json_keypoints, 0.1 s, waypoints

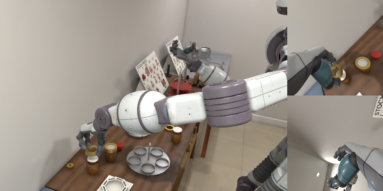R 576 -255 457, -29 65 70, 91 41 -1, 81, tips 21 7 153, 33 108 154, 9 108 155. L 786 464 133, 0 0 -100, -95 30 0, 49, tips 21 -24 153, 34 -93 154, 8 -93 154. Base. Camera 307 1305 862, 27 -86 -43, -94 -33 7
{"right": {"points": [610.2, -333.1, 372.9, 529.8, -275.9, 457.7, 621.5, -234.6, 457.2], "thumb": [21.0, 7.3, 152.9], "index": [33.5, 108.2, 154.4], "middle": [9.1, 108.4, 154.5]}, "left": {"points": [785.3, 463.6, 252.9, 752.6, 474.2, 132.8, 818.8, 453.4, 133.0], "thumb": [21.4, -23.5, 152.9], "index": [33.8, -93.3, 154.4], "middle": [8.3, -93.4, 154.4]}, "base": [0.0, 0.0, 0.000]}

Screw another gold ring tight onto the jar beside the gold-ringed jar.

{"right": {"points": [610.5, -333.0, 372.9, 529.7, -276.0, 457.7, 621.9, -234.4, 457.1], "thumb": [21.3, 6.7, 152.8], "index": [33.5, 108.8, 154.4]}, "left": {"points": [785.5, 460.0, 221.2, 759.3, 468.6, 101.2, 811.5, 451.4, 101.2], "thumb": [23.5, -47.9, 147.7], "index": [32.5, -80.5, 152.4], "middle": [8.0, -80.6, 151.2]}, "base": [0.2, -0.1, -0.001]}
